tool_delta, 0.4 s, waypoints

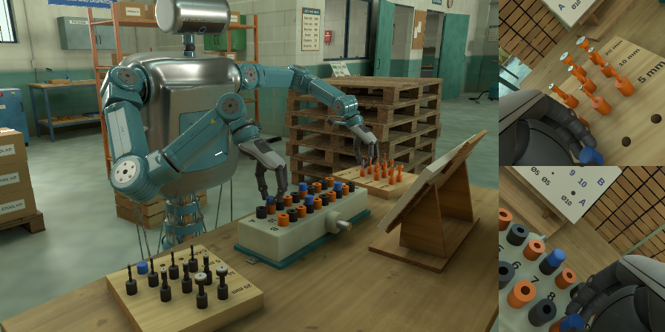R 43 322 853, 0 100 0, 72 0 -69, 12, tips 15 33 124, 25 59 125, 7 61 125. L 408 386 1353, -1 100 0, -67 -1 75, 13, tips 15 -33 124, 24 -61 125, 6 -60 125. Base. Camera 1238, -1 28 96, 100 2 0

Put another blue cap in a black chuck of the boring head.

R498500492500500501506t500498500i500503500m501503500 L537489448500500500487t502484495i498509497m500507497 B499500500
